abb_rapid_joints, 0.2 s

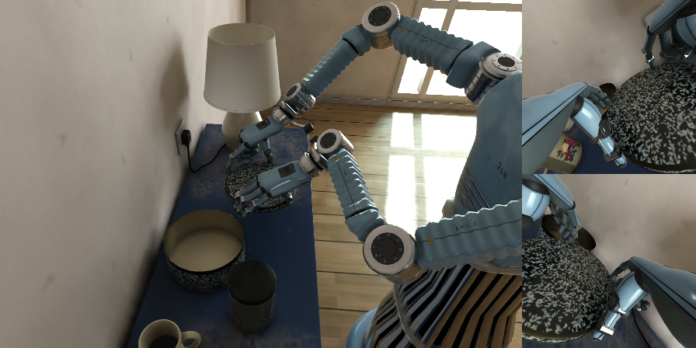R joints 91 69 -120 89 36 -1 73, 619 -244 113, -1 2 -100, 90 43 -1, 73, tips 15 23 126, 16 156 127, 7 69 81, -9 63 71, -21 60 62. L joints 58 9 -57 88 3 -98 82, 564 -79 113, 0 -2 -100, -97 -26 0, 108, tips 15 -23 126, 25 -156 127, 7 -155 127, -11 -156 122, -28 -155 103. Torso joints 423. Camera 543 591 776, 4 -77 -64, -100 -7 2
T_ROB_R: MoveAbsJ [90.7,69.1,-119.9,89.1,35.6,-1.2,73.2], vmax, fine, tool0;
T_ROB_R: g_MoveTo 73.2;
T_ROB_R: Set_thumb [15.2,22.8,126.2];
T_ROB_R: Set_index [16.1,156.2,126.7];
T_ROB_R: Set_middle [6.9,68.9,81.0];
T_ROB_R: Set_ring [-9.1,62.7,71.0];
T_ROB_R: Set_little [-20.7,60.3,62.4];
T_ROB_L: MoveAbsJ [57.6,9.4,-56.9,88.3,2.8,-98.2,82.2], vmax, fine, tool0;
T_ROB_L: g_MoveTo 108.0;
T_ROB_L: Set_thumb [15.5,-22.8,126.2];
T_ROB_L: Set_index [24.9,-155.8,127.5];
T_ROB_L: Set_middle [6.6,-154.9,127.3];
T_ROB_L: Set_ring [-11.0,-155.9,122.3];
T_ROB_L: Set_little [-28.1,-155.4,103.2];
Set_torso [423.3];

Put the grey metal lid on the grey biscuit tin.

T_ROB_R: MoveAbsJ [89.5,65.5,-113.6,90.9,37.0,-10.9,76.1], vmax, fine, tool0;
T_ROB_R: g_MoveTo 70.5;
T_ROB_R: Set_thumb [20.6,22.1,126.2];
T_ROB_R: Set_index [18.9,151.3,129.5];
T_ROB_R: Set_middle [6.9,68.6,80.5];
T_ROB_R: Set_ring [-9.2,62.7,70.7];
T_ROB_R: Set_little [-20.0,60.4,62.3];
T_ROB_L: MoveAbsJ [57.4,15.6,-54.0,90.0,5.9,-92.0,77.0], vmax, fine, tool0;
T_ROB_L: Set_thumb [21.8,-21.9,126.2];
T_ROB_L: Set_index [25.9,-152.8,128.5];
T_ROB_L: Set_middle [6.6,-155.0,127.2];
T_ROB_L: Set_ring [-10.9,-155.8,122.2];
T_ROB_L: Set_little [-28.0,-155.4,103.1];
